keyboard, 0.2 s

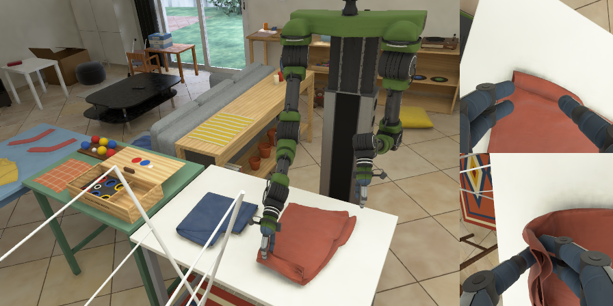R 39 1003 897, -18 88 -43, 34 47 82, 0, tips 0 -5 145, 12 10 148, -12 11 148. L 446 938 1095, -3 99 -12, -20 -12 -97, 46, tips 0 32 145, 12 -31 147, -12 -31 147. Base. Camera 1852, -5 52 85, 100 9 0

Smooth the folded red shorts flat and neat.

L> d11 f3 w20 i1 x1
